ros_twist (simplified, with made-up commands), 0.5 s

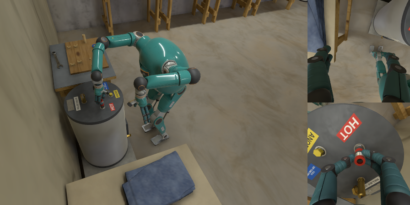R 550 63 866, 0 0 -100, 78 63 0, 15, tips 0 -16 144, 12 15 145, -12 17 146. L 424 428 1029, 0 0 -100, 0 -100 0, 126, tips 0 75 145, 12 -74 147, -12 -74 147. Base. Camera 819 1160 2001, -38 -57 -73, -85 52 3

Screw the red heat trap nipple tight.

right_twist: {linear: {x: -0.001, y: 0.004, z: -0.001}, angular: {x: 0.01, y: 0.00, z: -2.20}}
right_gripper: {position: 0.000}
right_thumb: {thumb_x: 0.000, thumb_y: 0.000, thumb_z: 0.000}
right_index: {index_x: 0.000, index_y: 0.000, index_z: 0.000}
right_middle: {middle_x: 0.000, middle_y: 0.000, middle_z: 0.000}
left_twist: {linear: {x: 0.000, y: 0.000, z: 0.000}, angular: {x: 0.00, y: 0.00, z: 0.00}}
left_gripper: {position: 0.126}
left_thumb: {thumb_x: 0.000, thumb_y: 0.000, thumb_z: 0.000}
left_index: {index_x: 0.000, index_y: 0.000, index_z: 0.000}
left_middle: {middle_x: 0.000, middle_y: 0.000, middle_z: 0.000}
cmd_vel: {linear: {x: 0.000, y: 0.000}, angular: {z: 0.000}}
